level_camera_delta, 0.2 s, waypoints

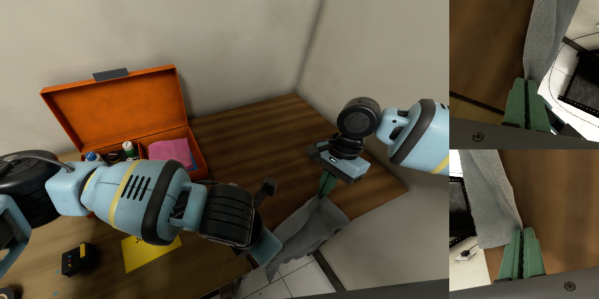R 260 465 269, -6 97 -25, -48 19 86, 2. L 90 464 140, 42 90 10, 58 -18 -79, 2. Base. Head -6 49. Camera 1308, 0 75 66, 100 0 0

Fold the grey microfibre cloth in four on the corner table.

R484500523504494502501 L487500519502497505501 B500500500
